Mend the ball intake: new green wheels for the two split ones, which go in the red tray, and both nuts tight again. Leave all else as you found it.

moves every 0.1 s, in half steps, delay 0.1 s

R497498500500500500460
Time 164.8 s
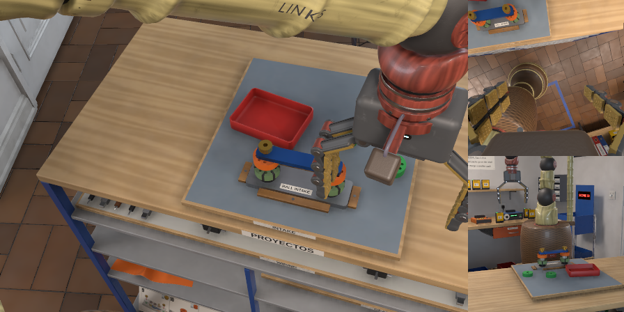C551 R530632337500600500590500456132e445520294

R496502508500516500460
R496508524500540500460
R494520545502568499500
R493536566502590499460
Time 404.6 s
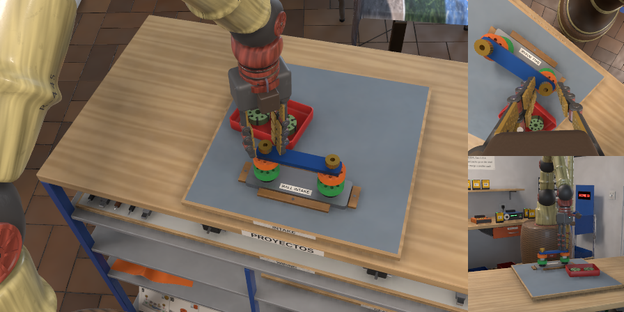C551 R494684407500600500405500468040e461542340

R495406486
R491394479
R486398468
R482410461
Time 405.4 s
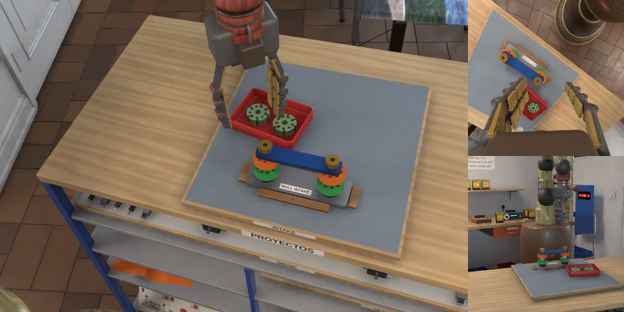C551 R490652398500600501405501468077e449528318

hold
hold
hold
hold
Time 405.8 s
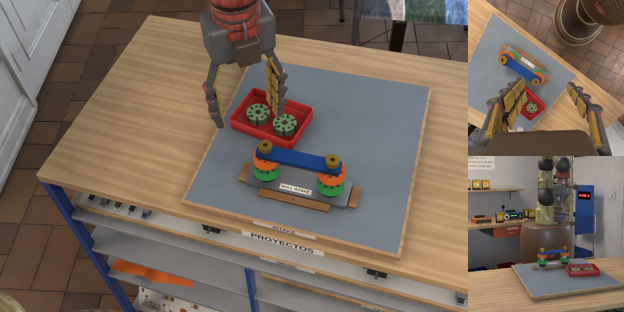C551 R489650396500600500405500468080e448527316

hold
hold
hold
hold
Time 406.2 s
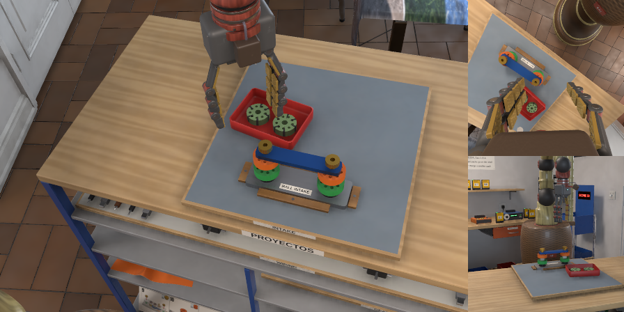C551 R489650396500600500405500468080e448527316

hold
hold
hold
hold
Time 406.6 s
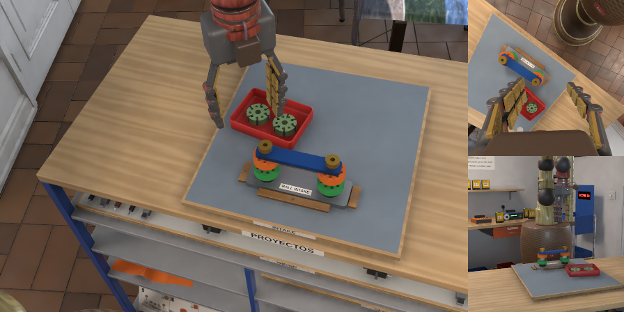C551 R489650396500600500405500468080e448527316

hold
hold
hold
hold
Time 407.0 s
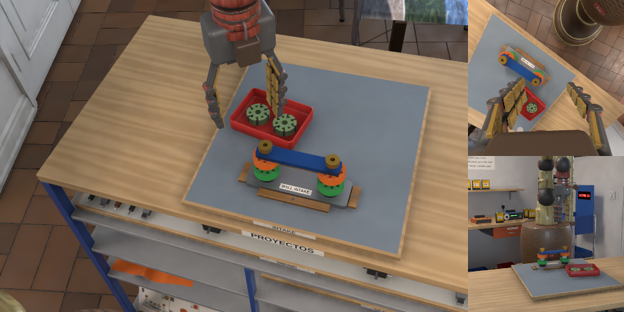C551 R489650396500600500405500468080e448527316

done
